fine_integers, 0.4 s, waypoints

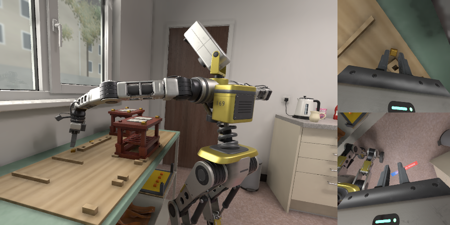R 300 -341 241, 0 1 -100, 42 -91 -1, 22. L 416 639 55, 2 17 -98, 99 -12 0, 25. Base. Camera -543 642 357, 85 -52 -13, -52 -85 5
29967,-34059,24065,-30613,-6796,-36,2181,41579,63923,5461,-22538,-20064,-1992,2514,0,0,0

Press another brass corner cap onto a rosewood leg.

30036,-34046,24074,-30633,-6799,-101,2181,41750,63820,3661,-22629,-19974,-1964,3514,1,1,2
